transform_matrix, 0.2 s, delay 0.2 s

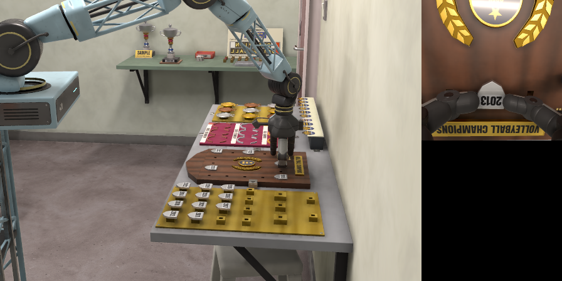R 820 284 23, 1 5 -100, 19 98 5, 29, tips 0 -28 158, 30 102 173, 0 24 160, -30 103 172. Base. Camera 469 -1407 651, 6 95 -30, 100 -7 0
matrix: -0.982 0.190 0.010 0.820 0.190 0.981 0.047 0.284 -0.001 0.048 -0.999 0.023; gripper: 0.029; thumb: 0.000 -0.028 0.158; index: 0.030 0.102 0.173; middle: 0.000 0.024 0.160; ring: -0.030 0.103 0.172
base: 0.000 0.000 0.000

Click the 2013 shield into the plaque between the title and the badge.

matrix: -0.982 0.190 0.010 0.820 0.191 0.981 0.046 0.285 -0.001 0.047 -0.999 0.023; thumb: 0.000 -0.029 0.158; middle: 0.000 0.025 0.160; ring: -0.030 0.103 0.173
